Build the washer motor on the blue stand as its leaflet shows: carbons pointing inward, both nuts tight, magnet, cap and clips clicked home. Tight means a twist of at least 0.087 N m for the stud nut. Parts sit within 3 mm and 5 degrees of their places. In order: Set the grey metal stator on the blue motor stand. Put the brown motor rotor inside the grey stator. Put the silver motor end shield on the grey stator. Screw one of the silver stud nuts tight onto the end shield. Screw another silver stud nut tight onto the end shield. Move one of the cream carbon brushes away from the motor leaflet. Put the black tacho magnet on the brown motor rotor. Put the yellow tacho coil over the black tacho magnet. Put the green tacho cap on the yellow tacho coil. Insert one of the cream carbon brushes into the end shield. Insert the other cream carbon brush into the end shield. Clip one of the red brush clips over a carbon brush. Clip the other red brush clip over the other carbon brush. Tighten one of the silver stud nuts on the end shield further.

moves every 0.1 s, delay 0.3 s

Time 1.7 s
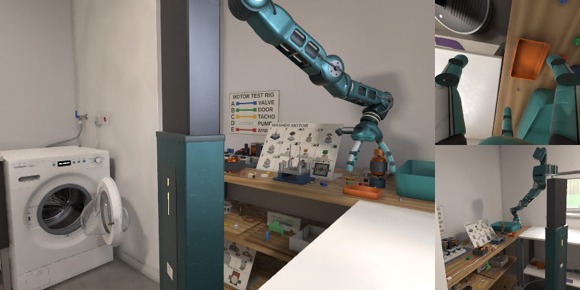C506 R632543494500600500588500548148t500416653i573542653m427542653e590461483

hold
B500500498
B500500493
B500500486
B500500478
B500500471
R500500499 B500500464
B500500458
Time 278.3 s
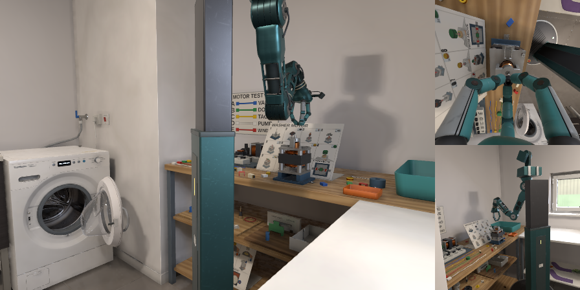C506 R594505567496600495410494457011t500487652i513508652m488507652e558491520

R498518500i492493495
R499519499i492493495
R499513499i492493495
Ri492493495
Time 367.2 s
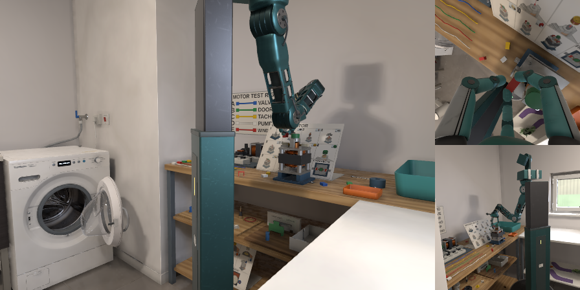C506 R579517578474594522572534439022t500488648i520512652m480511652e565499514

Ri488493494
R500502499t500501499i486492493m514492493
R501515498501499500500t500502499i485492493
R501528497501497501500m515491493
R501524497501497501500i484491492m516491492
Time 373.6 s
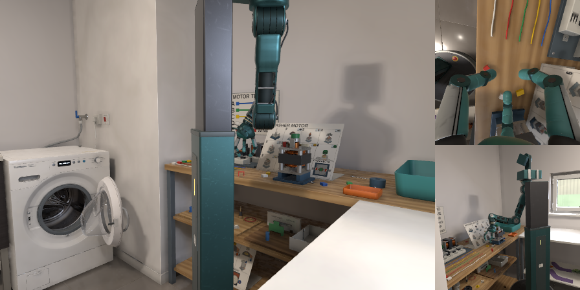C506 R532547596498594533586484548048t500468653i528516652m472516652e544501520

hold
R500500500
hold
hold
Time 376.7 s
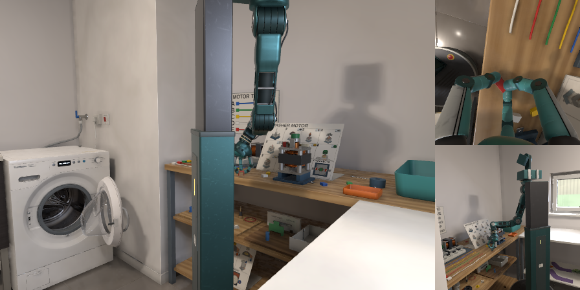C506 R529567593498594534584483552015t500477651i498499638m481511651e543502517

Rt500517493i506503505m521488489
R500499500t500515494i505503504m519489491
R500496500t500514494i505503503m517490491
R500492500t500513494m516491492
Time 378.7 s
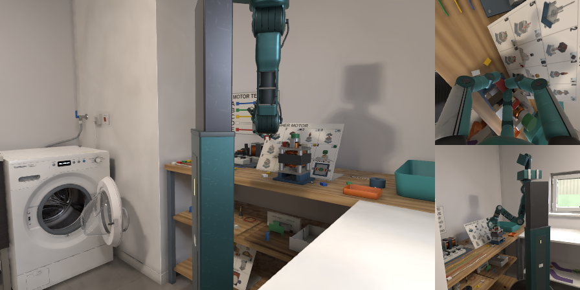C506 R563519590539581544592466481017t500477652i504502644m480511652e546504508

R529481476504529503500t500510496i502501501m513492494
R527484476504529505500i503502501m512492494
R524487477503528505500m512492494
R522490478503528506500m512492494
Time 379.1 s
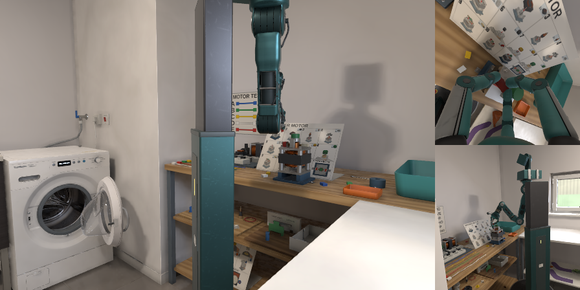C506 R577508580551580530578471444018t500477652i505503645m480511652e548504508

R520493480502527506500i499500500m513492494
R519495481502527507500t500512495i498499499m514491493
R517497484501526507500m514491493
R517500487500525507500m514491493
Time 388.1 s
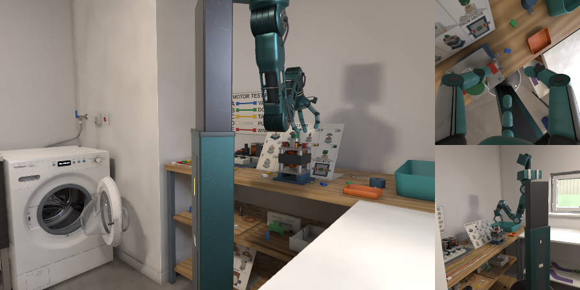C506 R598512555524595480481485403070t500457652i537522653m463522652e556502511

hold
hold
hold
hold
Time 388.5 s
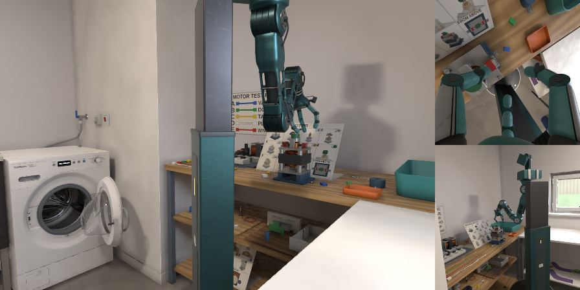C506 R597511554524595480481485403070t500457652i537522653m463522652e555502510

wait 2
R499493508502496500500t500505500i495497500m505497500
R498487515505491501500t500511500i490494500m510494500
R498484519505489501500t500512500i489494500m510494500
R498486518505490501500t500512500i489494500m510494500
R498490518503490502500t500512500i489494500m510494500
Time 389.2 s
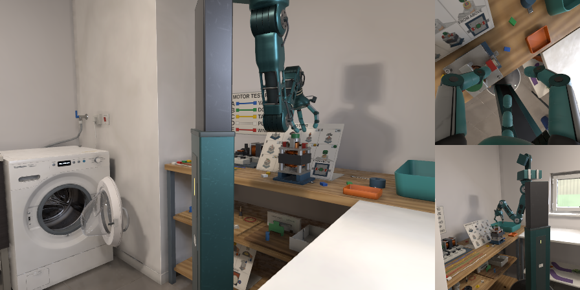C506 R596511555524595482482486403068t500458652i537521653m463521652e556502511

R499494518502490503500t500512500i489494500m510494500
R499497519501489504500t500511500i490494500m510494500
R498499519501489505500t500506497i491495496m508495496
R498500520500489506500t500501500i498499500m501499500
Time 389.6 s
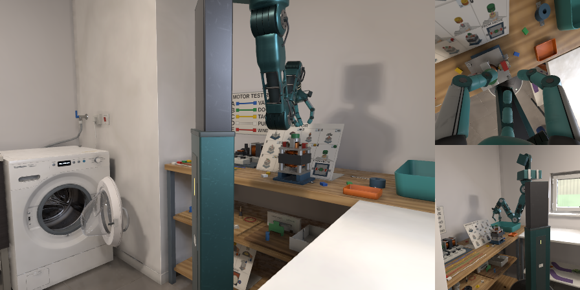C506 R595505563524597492498492400039t500473653i524514653m475514653e559500516

R498502520499489506500t500502499i497498498m503498499
R497504519498490507500t500511496i487493493m512493494
R496506517498490507500t500500501i500500501m500500501
R496508516498491508500t500501500i499499500m501499500
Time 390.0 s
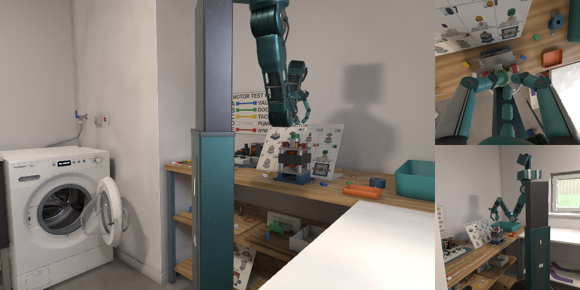C506 R595504571519598495514493401017t500483651i513508651m485509650e563497521

R497510515497492509500t500505498i494496497m507496497
R496512512496493509500t500498501i504502502m497502502
R496514510496493509500
R495515509497494509500t500494503
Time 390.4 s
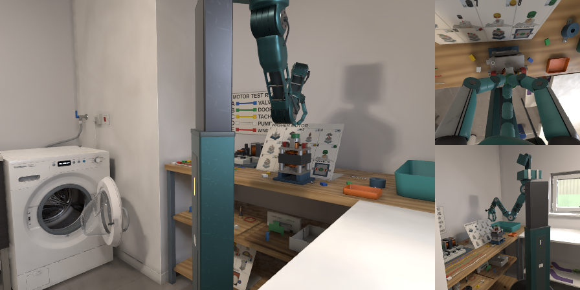C506 R593507578510599494528491405010t500486651i510506650m488507650e566494526

R496514508497495508500
R496514505497496507500
R497514504498497505500
R498514503499499503500
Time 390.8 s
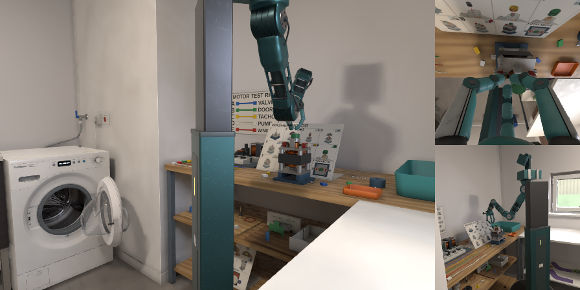C506 R591512583497599488539490408014t500484652i513507652m486508652e569492529

R498515502499499502500
R499516500
R500516499
R500511499
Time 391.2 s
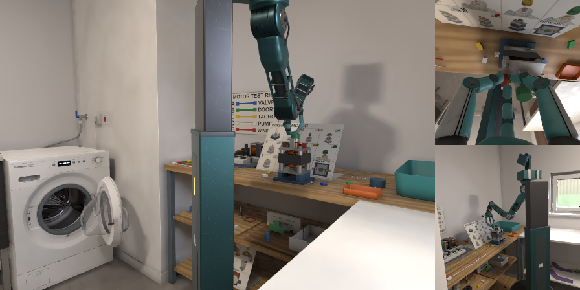C506 R589518585490598484543490410016t500483652i514508652m485508652e570491530

hold
hold
hold
hold
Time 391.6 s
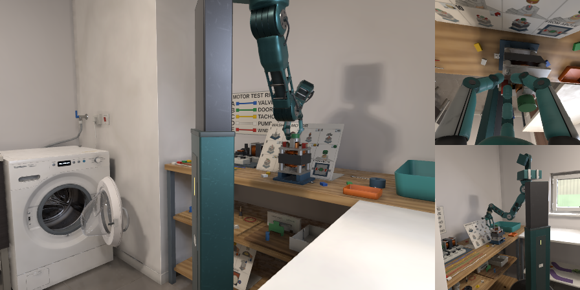C506 R589524585489598484544490411016t500483652i514508652m485508652e569492528

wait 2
R500504500
R500509500
R500512500
R501511500
R501510500
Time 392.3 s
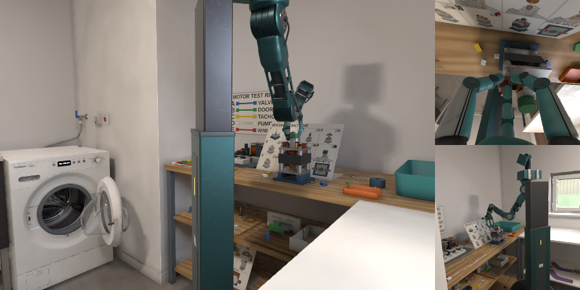C506 R589525585490598484544490411016t500483652i514508652m485508652e568493528

R500509500
R500506500
hold
R499502499
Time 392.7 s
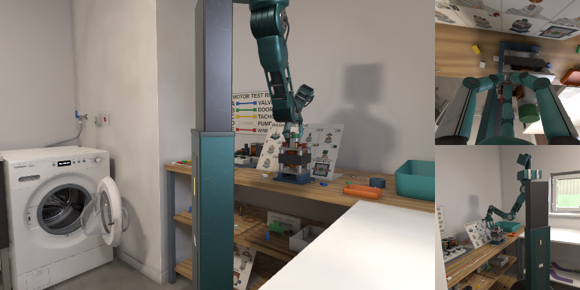C506 R589529585489598484544490411016t500483652i514508652m485508652e568493527

hold
Rm498501501
Ri501501500
hold
Rt500503500i498499500m500500501
R499502499499500501500t500505500i497498500m503499501
R499502500498500502500t500505500
R500502500498500502500t500505500i497498500m504498500
R500501500t500500499i497498501
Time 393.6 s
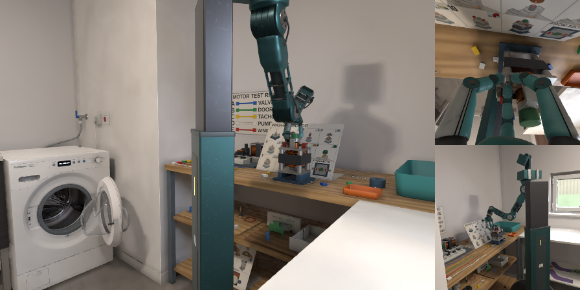C506 R589531585489598484544490411015t500484652i514508652m487507652e568493527

Rt500506497i495497498m507496496
R500502499500501500500t500516491i483490489m519489487
R500502500500506500500t500525484i474485478m529483476
R500501500500512500500t500527483i472484476m530482475
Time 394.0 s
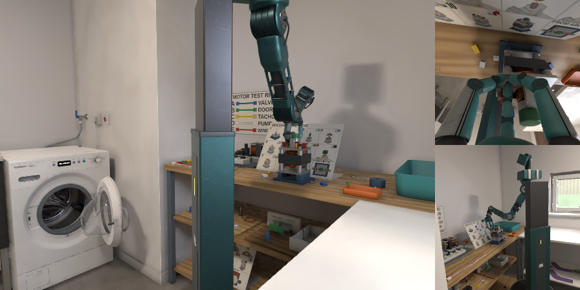C506 R589531585488598482544489411009t500487653i510506652m489506653e568493528

R501501499500515500500
R501501500499516500500t500527483m528483477
R502501500499516500500i471483476
R502501499499517499500m527484478
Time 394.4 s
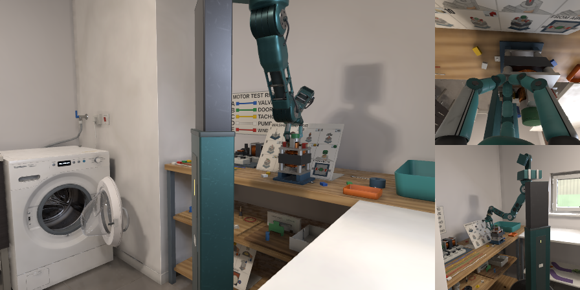C506 R589531585485598484535490407006t500487653i510506651m491505651e568493527

R503501498499517499500t500525484i470482476m526485479
R501504497499515500500t500514490m526485478
R500505497499509500500
R500505497499504500500
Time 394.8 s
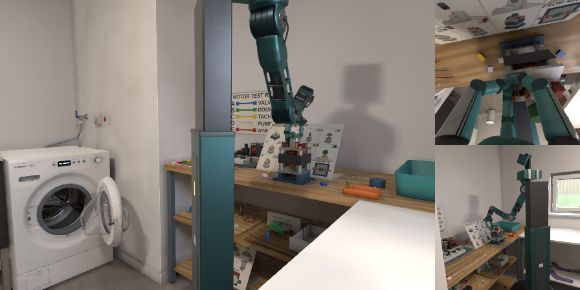C506 R589530585482598487513490401000t500498647i510505650m493504650e567495525

hold
Ri473484478
hold
Rm528484476
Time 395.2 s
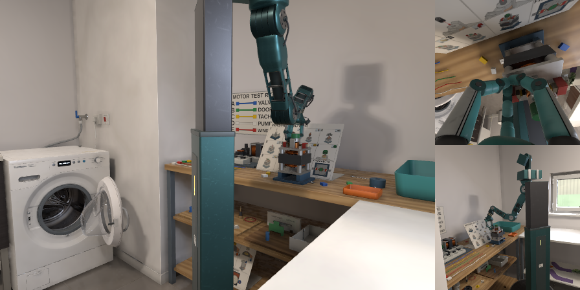C506 R589530585481598489502490401000t500498648i509505650m492504651e566496524

Rm527484477
Rt500509494i480488485m521488484
Rt500496501i494496496m506496495
Rt500488505i504502502m495503501
Rt500487505i506503503m494503502
Rt500488505m494503502
Rt500493502i504503501m494504503
Rt500498501
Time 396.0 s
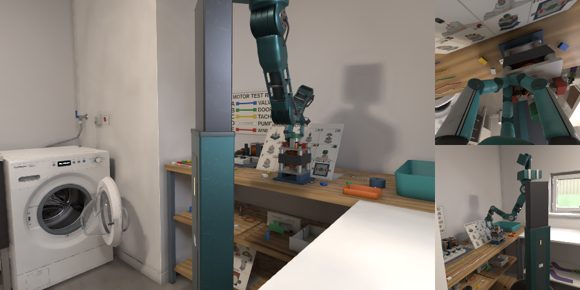C506 R589530585481597489502489401003t500492649i510506651m491505650e566496524

Rm499500500
Rt500501500i503502502
hold
R499500500500499500500t500498499i506504502m498501500
R500497502500492500500t500492500i512507502m493504500
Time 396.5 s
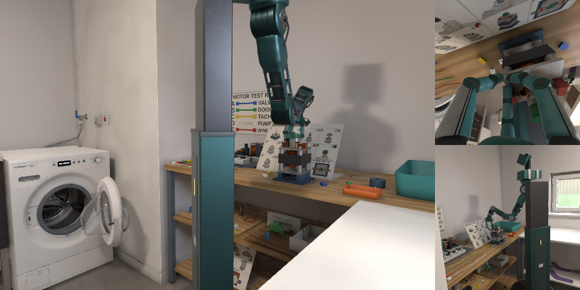C506 R589531585480597489502489401015t500483653i513507651m486508652e565496523

R502494504500484500500t500488500i518510502m490506500
R503493505500480500500t500491500i514508500m490506500
R503494505500480500500i504502499m494503500
R503496505500480500500i498499499
R503499504500481500500
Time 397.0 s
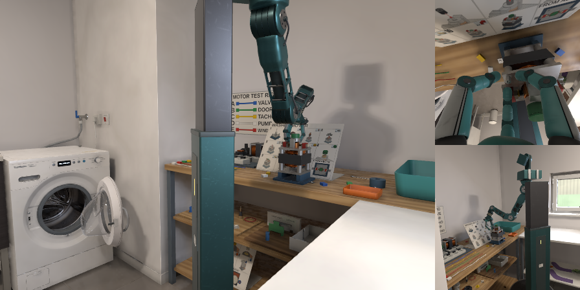C506 R590529586483597486517489402036t500474653i525514653m479512652e567495525

R502501503500488500500
R500502501
R500505500
R500508499500500500500
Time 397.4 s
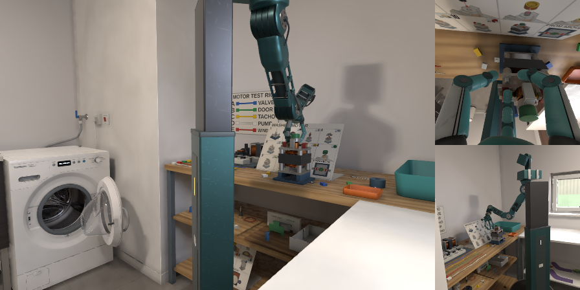C506 R591528587487597482543489410041t500472652i526515652m475514652e570491530

R500509499
R500509500i499500500
hold
R500502500
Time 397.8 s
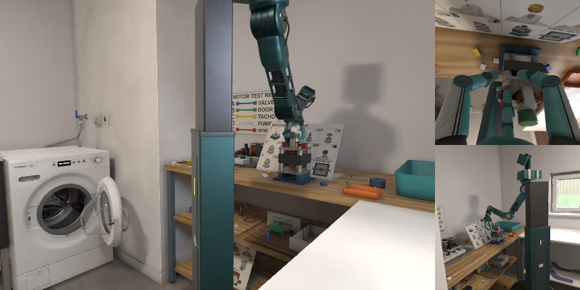C506 R591530587487597481544489411041t500472652i525515652m475514652e570491530

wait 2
R499502500
R499503500
R500503501m501500501
R500503503
R500503505
R499502506
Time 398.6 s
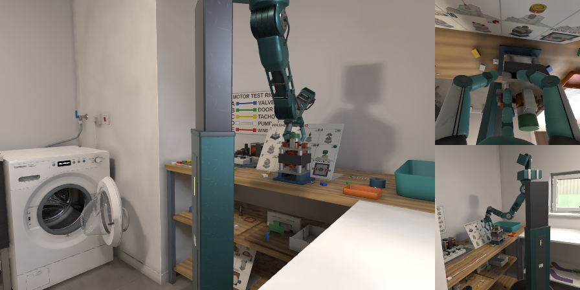C506 R591532588487597481544488411040t500472652i525514652m475514652e570491530

R498501506501500500500
R497501505m504498499
R498501504m505497499
R499501503m505497498
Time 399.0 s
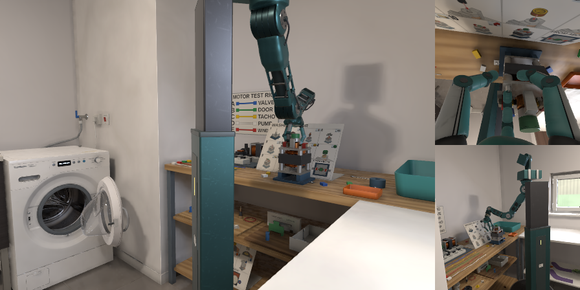C506 R591532589487597481544488411042t500472652i525514652m473516654e570490531

Rm506497498
hold
Rm505497499
Rm505497499
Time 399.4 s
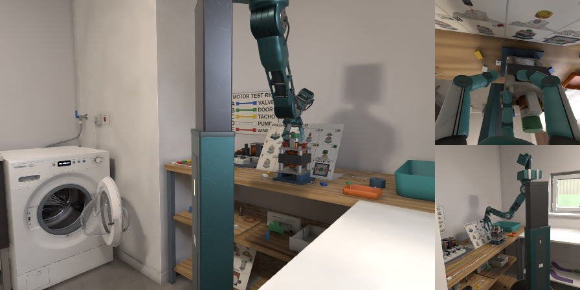C506 R590532590487597481544489411041t500472652i525514652m473515653e570490532

hold
R499501498
R498501495
R500502494
R503502494
R505502495
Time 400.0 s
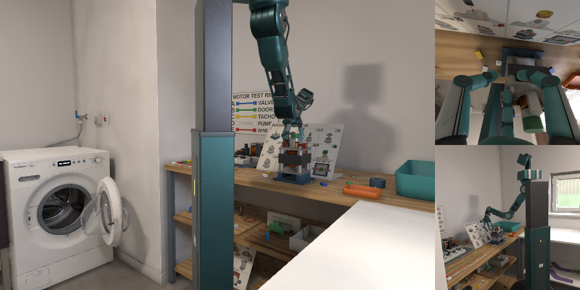C506 R590532590487597481544489411039t500472652i525514652m476514652e570490532

R506502497m499501500
R507501500m498501501
R507501501m498501501
R505501502m499501500
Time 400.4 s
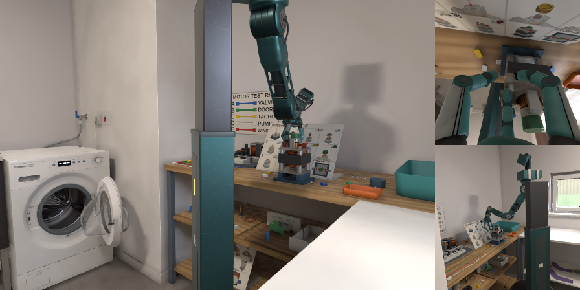C506 R589532589487597482544489411037t500472652i525514652m480512651e569491530

R503501502
R502501502
hold
Rm505497499
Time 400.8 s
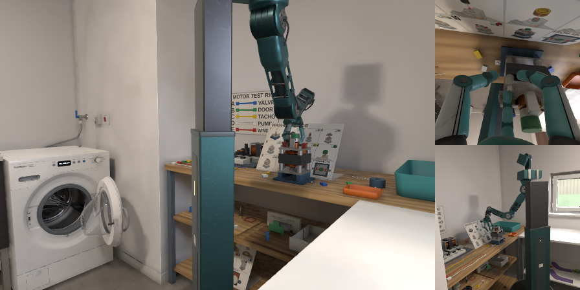C506 R591533589487597481544489411041t500472652i525514652m474515653e570490531

hold
Rm506496499
hold
Rm507496499
R504501503
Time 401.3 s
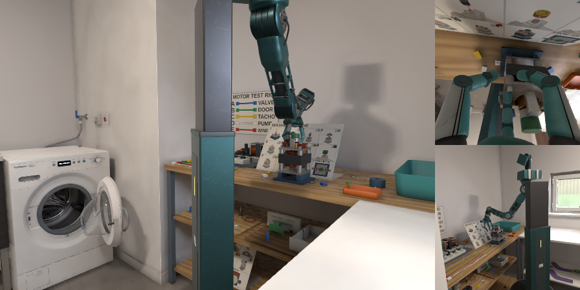C506 R591533589487597481544489411042t500472652i525514652m473516653e570490532

R505501505m508496498
R505501506
R505501507m510494497
Rm512493496
R503500505m514492495
